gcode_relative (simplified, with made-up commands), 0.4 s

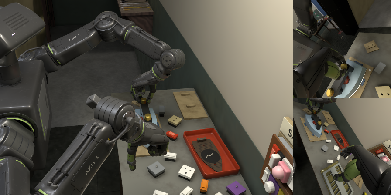R 378 -276 212, 0 0 -100, 82 57 0, 68, tips 15 5 125, 24 88 126, 6 88 126, -10 40 66, -21 39 59. L 438 116 127, 0 0 -100, 85 -53 0, 15, tips 16 -32 124, 24 -62 125, 6 -61 126, -10 -43 56, -22 -42 51. Base. Camera 271 -856 782, 15 82 -55, 99 -16 3

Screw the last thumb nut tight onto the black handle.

T1 G91 G1 X0.0 Y0.0 Z0.0 A0.0 B0.0 C0.0 S68.2
T2 G91 G1 X0.0 Y0.0 Z0.0 A0.0 B0.0 C0.0 S0.1
T2 M100 (thumb) -0.2 0.1 1.4
T2 M100 (index) -0.4 1.8 -0.9
